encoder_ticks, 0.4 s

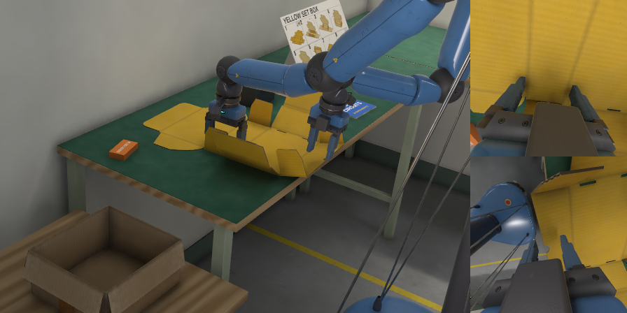R joints -47 0 104 -3 -100 -43, 341 46 61, 9 1 -100, 100 -1 9, 46. L joints -12 34 46 0 -81 -78, 609 99 15, 0 0 -100, -100 1 0, 91. Torso joints 741. Base. Camera -257 1597 870, 43 -78 -46, -85 -52 8
1513,2048,3230,2008,911,1555,46,1907,2438,2575,2047,1131,1156,91,741,0,0,2048

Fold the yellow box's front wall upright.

1491,2023,3179,1971,1013,1579,46,1907,2435,2568,2048,1139,1157,92,741,0,0,2048
